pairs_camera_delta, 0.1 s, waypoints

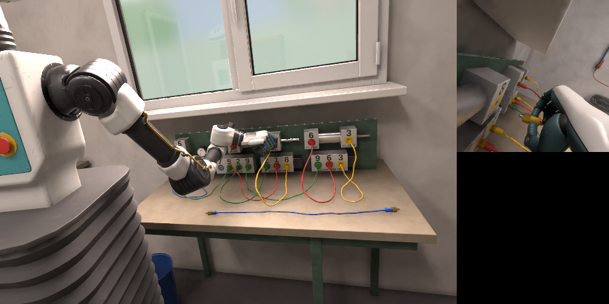R 179 -2 1063, 67 66 33, 74 -54 -41, 0, tips 17 35 105, 19 56 107, 7 45 63, -10 43 56, -22 41 51. Base. Camera 478, -14 -95 -29

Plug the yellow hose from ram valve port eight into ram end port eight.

position x=+4 y=-1 z=+13 rotation rx=+0.8 ry=-0.6 rz=+0.4 thumb thumb_x=+4 thumb_y=+25 thumb_z=-18 index index_x=+6 index_y=-25 index_z=-20 middle middle_x=+0 middle_y=+0 middle_z=+0 ring ring_x=+0 ring_y=+0 ring_z=+0 little little_x=+1 little_y=-1 little_z=+1 | base forward=+0 left=+0 turn_left=+0.0
